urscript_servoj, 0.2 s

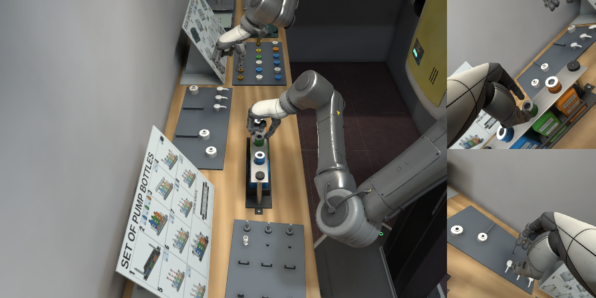R joints 82 77 -113 124 26 -47 99, 601 -303 1082, 0 1 -100, 100 0 0, 33, tips 15 26 134, 26 75 135, 7 75 135, -11 44 71. L joints 39 21 -72 120 1 -93 72, 504 -50 1018, 11 -1 -99, -96 26 -11, 14, tips 15 -30 134, 16 -72 136, 7 -48 77, -11 -43 71. Torso joints 901. Base. Camera 550 769 1760, 6 -71 -70, -100 -4 -4
servoj([1.4254, 1.3454, -1.9758, 2.1712, 0.4591, -0.8127, 1.7332]) # right
rq_move(174) # right
set_thumb([0.015, 0.026, 0.134]) # right
set_index([0.026, 0.075, 0.135]) # right
set_middle([0.007, 0.075, 0.135]) # right
set_ring([-0.011, 0.044, 0.071]) # right
servoj([0.6742, 0.3599, -1.2612, 2.0880, 0.0142, -1.6253, 1.2597]) # left
rq_move(221) # left
set_thumb([0.015, -0.030, 0.134]) # left
set_index([0.016, -0.072, 0.136]) # left
set_middle([0.007, -0.048, 0.077]) # left
set_ring([-0.011, -0.043, 0.071]) # left
set_torso([0.901])
set_base([0.000, 0.000, 0.0000])

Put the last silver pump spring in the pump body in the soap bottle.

rq_move(173) # right
set_thumb([0.015, 0.025, 0.134]) # right
set_ring([-0.011, 0.043, 0.070]) # right
servoj([0.6749, 0.3625, -1.2585, 2.0912, 0.0167, -1.6263, 1.2580]) # left
rq_move(220) # left
set_thumb([0.015, -0.029, 0.134]) # left
set_index([0.016, -0.073, 0.136]) # left
set_middle([0.006, -0.047, 0.079]) # left
set_base([0.000, 0.000, 0.0001])
